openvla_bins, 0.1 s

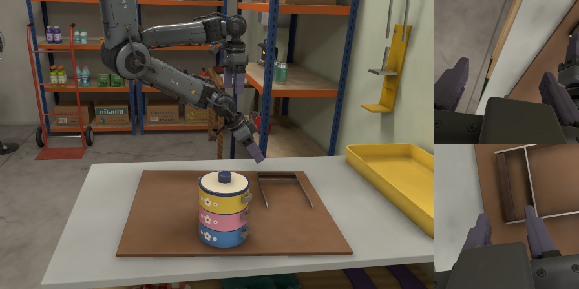R 133 35 1184, 55 77 33, 5 37 -93, 45. L 58 -203 1280, -3 93 37, 34 36 -87, 94. Base. Camera 560, 3 -93 -37

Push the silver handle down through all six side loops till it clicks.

134 132 130 128 128 128 123 128 128 128 128 128 128 255 128 128 128
